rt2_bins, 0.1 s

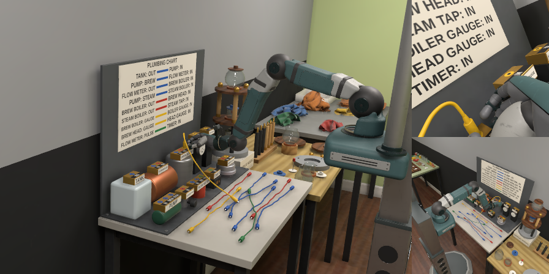R 770 -46 164, 80 49 -35, 54 -84 4, 14, tips 18 27 106, 17 67 108, 6 44 74. Base. Camera -194 1718 777, 43 -86 -27, -89 -46 6

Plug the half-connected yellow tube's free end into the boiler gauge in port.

0 116 128 129 128 128 127 220 128 128 128 128 128 128 128 128 128 128 128 128
